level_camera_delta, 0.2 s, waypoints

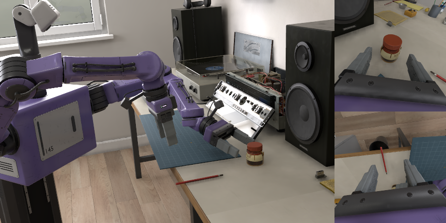R -31 412 1061, 17 99 3, -31 2 95, 62. L 198 506 1164, 70 32 -64, -67 0 -74, 82. Camera 551, -2 30 95, 100 8 0

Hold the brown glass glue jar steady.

R500501500 L500501500
